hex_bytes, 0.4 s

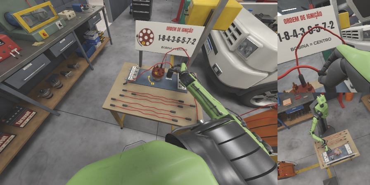R 273 500 574, -44 60 67, 69 -25 68, 3, tips 15 34 124, 16 60 125, 7 45 63, -10 43 55. Base. Head -18 56. Camera 698, 0 83 56, 100 0 0

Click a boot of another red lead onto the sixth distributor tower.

94583EA83800A52ACFFFF800800800800800800800800800800800800800800800800800
